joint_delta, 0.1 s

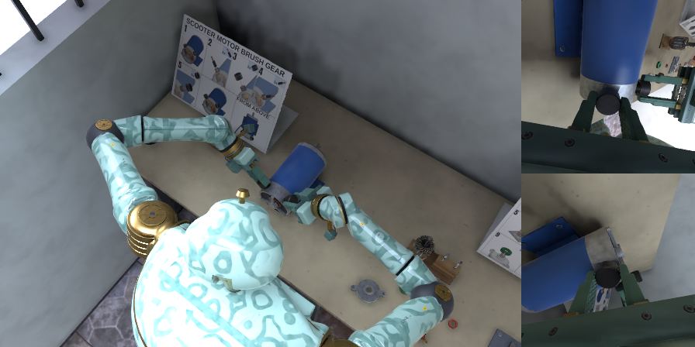R joints 70 22 -83 106 -124 56 -15, 406 101 904, 0 71 -70, -98 13 13, 33. L joints 76 72 -89 114 133 -56 32, 406 212 904, 0 -71 -71, -9 -70 71, 33. Torso joints 305. Base. Camera -27 -200 2143, 32 31 -89, 61 -79 -6

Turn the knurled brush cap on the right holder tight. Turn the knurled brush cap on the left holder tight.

R457494549499474550721467 L486499518498502492232490 B500500500
